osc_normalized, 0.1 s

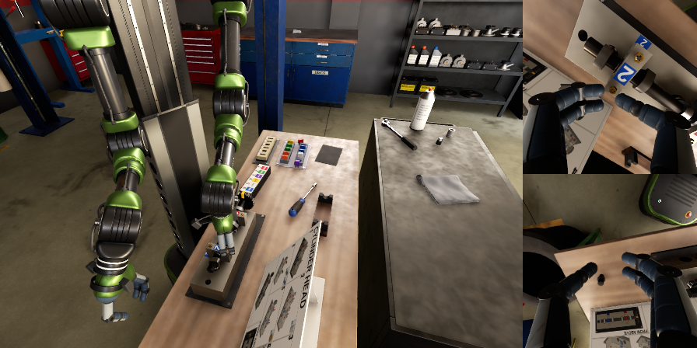R 442 -432 942, 0 1 -100, -43 90 1, 35, tips 0 -27 146, 12 25 147, -12 25 147. L 462 -152 928, 16 -9 -98, -84 51 -18, 13, tips 0 16 130, 12 -15 130, -12 -15 130. Base. Camera 907 -402 1599, -59 52 -62, 68 73 -2

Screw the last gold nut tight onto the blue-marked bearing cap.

[0.000, 0.000, 0.000, 0.000, 0.000, 0.000, 0.45, 0.000, 0.000, 0.000, 0.000, 0.000, 0.000, 0.000, 0.000, 0.000, -0.006, 0.006, -0.001, 0.004, -0.001, 0.317, 0.79, 0.000, 0.000, 0.000, 0.000, 0.000, 0.000, 0.000, 0.000, 0.000, 0.000, 0.000, 0.000]
